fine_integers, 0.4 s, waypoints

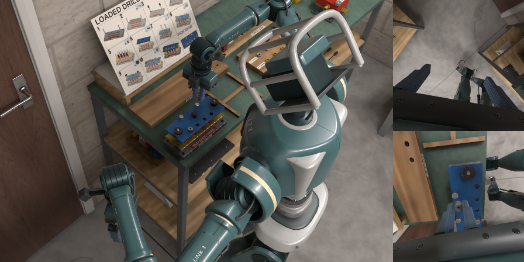R 399 -132 160, 0 1 -100, -100 3 0, 17. L 303 382 186, 0 0 -100, 39 -92 0, 110. Base. Camera -129 747 1286, 31 -52 -79, -83 -56 4
39895,-13153,16031,-21774,22539,117,1655,30253,38246,18578,-30764,-6283,-30,11000,0,0,0

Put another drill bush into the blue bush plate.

36745,-8245,14461,-23387,20771,63,900,30259,38268,18565,-30768,-6285,-29,11000,-7,-13,-3
